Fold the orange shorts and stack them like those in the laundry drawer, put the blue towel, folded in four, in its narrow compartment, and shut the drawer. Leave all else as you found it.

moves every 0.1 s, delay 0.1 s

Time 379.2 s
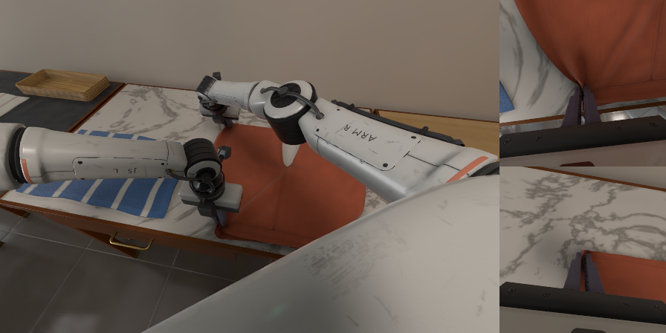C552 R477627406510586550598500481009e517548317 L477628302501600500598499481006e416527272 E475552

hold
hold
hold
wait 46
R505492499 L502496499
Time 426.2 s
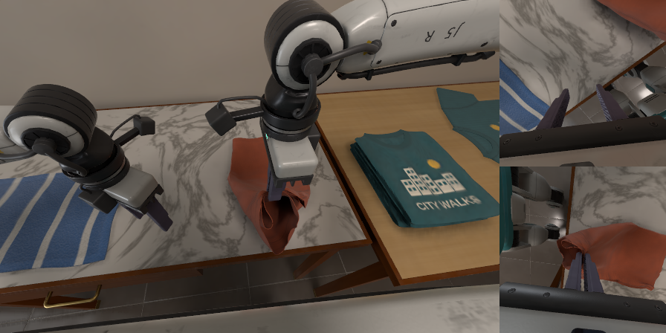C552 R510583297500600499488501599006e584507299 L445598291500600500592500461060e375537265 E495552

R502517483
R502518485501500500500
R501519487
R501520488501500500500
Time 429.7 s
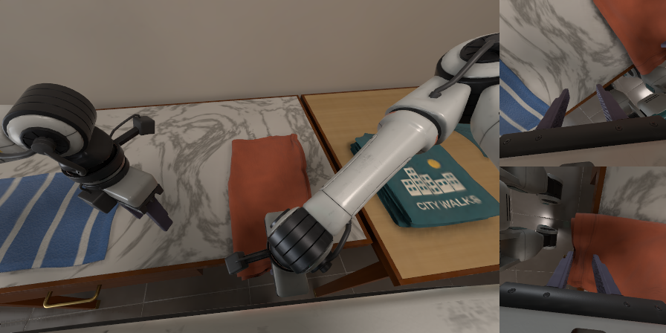C552 R512624276499599512488488599043e570528307 L445598291500600500592500461060e375537265 E495552

R503483492488500499500
R504483495489500499504e516486495
R512482510
R521482526500500500504
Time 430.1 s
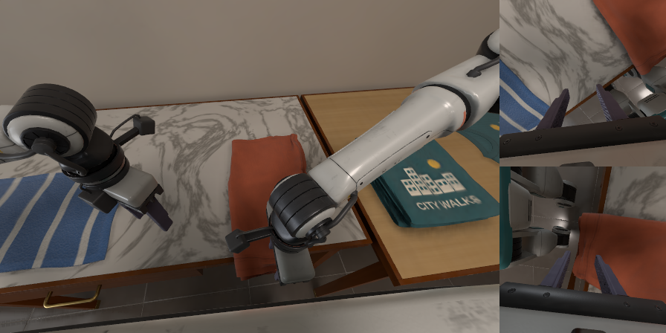C552 R514617275500600496488504599055e577523305 L445598291500600500592500461060e375537265 E495552

R526482533503500500500
R526482534504500500504
R525482535504500500500
R526482535504500500504
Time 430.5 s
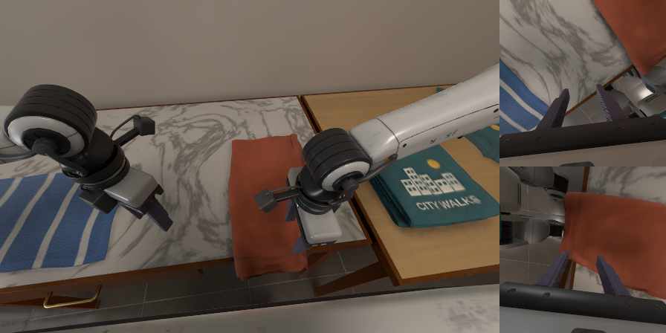C552 R525609289499600500488499599063e593517298 L445598291500600500592500461060e375537265 E495552

R526482534504500500500
R526482535504500500504
R525482534504500500500
R523483532504500500500e517494482
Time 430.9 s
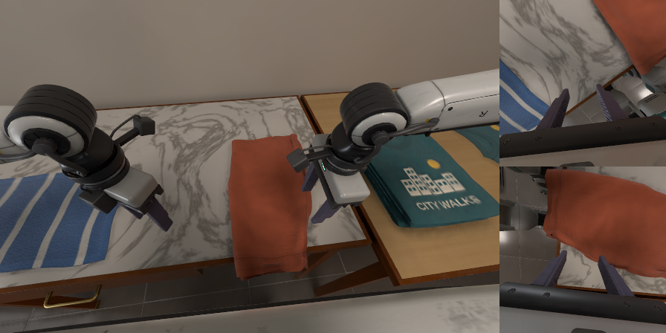C552 R536601304498600506488494599071e607515288 L445598291500600500592500461060e375537265 E495552

R515489520e508496490
hold
hold
R500501500
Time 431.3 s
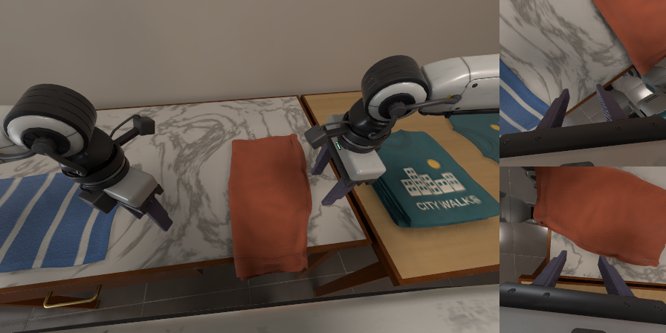C552 R541597311498600509488491599071e612514283 L445598291500600500592500461060e375537265 E495552

B499500500
B492500499
B479500496
B465500493
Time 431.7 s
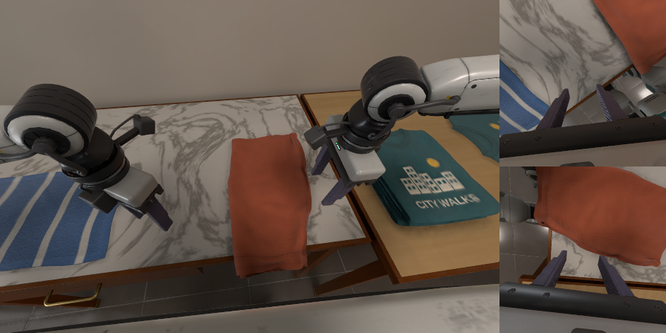C553 R541597310499600508488492599071e612513283 L445598291500600500592500461060e375536265 E495552

B453500491
B444501490
B441501490
B442501490
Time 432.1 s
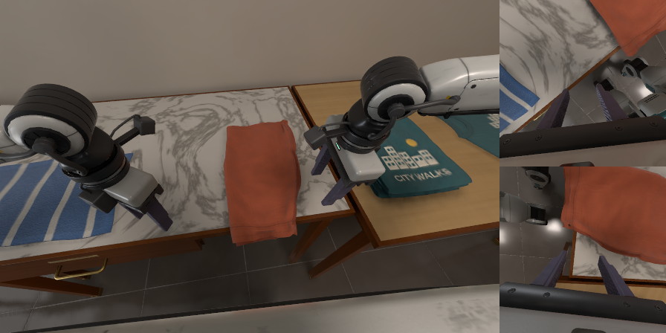C552 R541597311499600509488491599071e611514286 L445598291500600500592500461060e374537268 E495552

B447500490
B456500492
B469500494
B484500497
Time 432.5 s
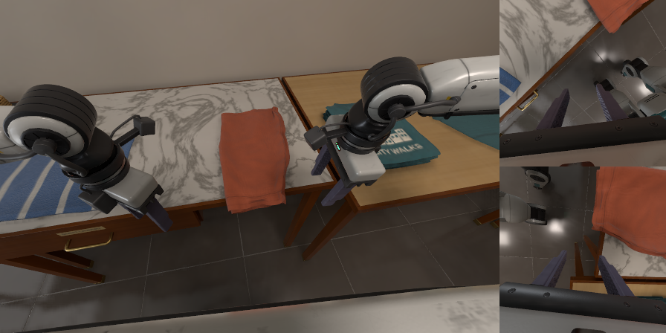C552 R541597311499600509488491599071e612514283 L445598291500600501592500461060e375537266 E495552

hold
hold
hold
hold
